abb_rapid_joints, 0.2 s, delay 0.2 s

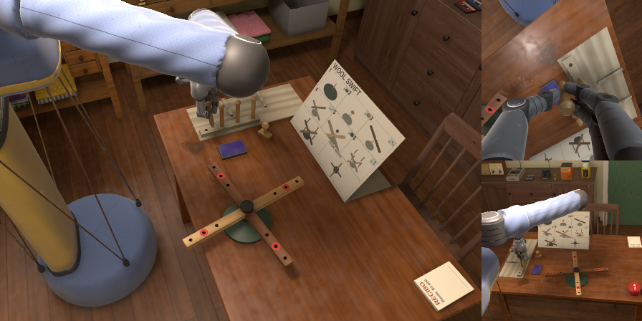R joints 79 35 -111 120 -67 -29 116, 577 -110 931, 14 3 -99, 55 83 10, 3, tips 0 -13 176, 15 12 177, -15 12 178. Torso joints 928. Base. Camera 339 -1143 1917, 21 61 -77, 95 -32 1
MoveAbsJ [79.4,34.6,-111.5,120.3,-67.0,-29.1,116.1], vmax, fine, tool0;
g_MoveTo 3.0;
Set_thumb [0.0,-13.3,175.9];
Set_index [15.2,12.0,177.4];
Set_middle [-15.2,12.4,178.0];
Set_torso [928.3];
Set_base [0.0,0.0,0.0];

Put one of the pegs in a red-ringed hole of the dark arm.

MoveAbsJ [79.1,48.2,-114.0,128.4,-59.8,-46.5,105.4], vmax, fine, tool0;
g_MoveTo 0.0;
Set_thumb [0.0,-6.7,173.0];
Set_index [15.2,7.4,175.4];
Set_middle [-15.2,7.7,175.7];
Set_base [0.0,0.1,0.1];
